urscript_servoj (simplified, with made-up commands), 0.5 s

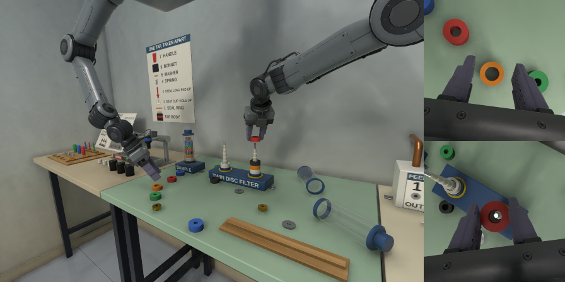R joints 7 37 -62 111 -11 -51 -138, 339 -45 994, 41 34 -85, 64 -77 0, 38. L joints -16 57 -79 96 28 -11 -150, 96 253 862, 40 -34 -85, -65 -76 0, 52. Torso joints 700. Base. Camera -367 -381 1130, 78 60 -19, 60 -80 -4
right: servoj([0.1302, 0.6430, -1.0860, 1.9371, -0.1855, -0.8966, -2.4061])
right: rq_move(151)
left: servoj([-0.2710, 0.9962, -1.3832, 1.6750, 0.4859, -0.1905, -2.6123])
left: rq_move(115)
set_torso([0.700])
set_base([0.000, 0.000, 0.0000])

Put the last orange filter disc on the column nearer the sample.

right: servoj([0.1395, 0.6129, -1.1357, 1.8356, -0.1090, -0.8372, -2.4570])
right: rq_move(254)
left: servoj([-0.2583, 0.9347, -1.3807, 1.5750, 0.4693, -0.1563, -2.5974])
set_base([0.000, 0.000, 0.0001])
